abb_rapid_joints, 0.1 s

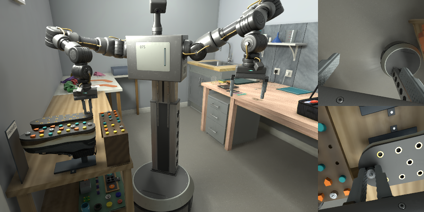R joints 106 33 -115 115 -69 5 131, 477 -236 203, 1 1 -100, 63 -78 0, 16. L joints -12 122 5 120 -66 23 130, 366 516 328, 0 0 -100, 0 -100 0, 110. Torso joints 803. Base. Camera 1236 421 569, -89 -31 -34, -33 95 -1
T_ROB_R: MoveAbsJ [105.7,33.5,-115.1,115.2,-69.2,4.7,130.8], vmax, fine, tool0;
T_ROB_R: g_MoveTo 15.9;
T_ROB_L: MoveAbsJ [-11.8,122.2,5.3,119.9,-66.2,22.9,129.7], vmax, fine, tool0;
T_ROB_L: g_MoveTo 110.0;
Set_torso [802.9];
Set_base [0.0,0.0,0.0];

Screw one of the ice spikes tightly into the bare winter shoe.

T_ROB_R: MoveAbsJ [105.0,33.8,-114.2,114.7,-70.2,5.0,154.6], vmax, fine, tool0;
T_ROB_R: g_MoveTo 0.0;
T_ROB_L: MoveAbsJ [-11.9,122.3,5.4,120.0,-66.2,23.0,129.9], vmax, fine, tool0;
Set_base [-0.1,0.0,0.0];
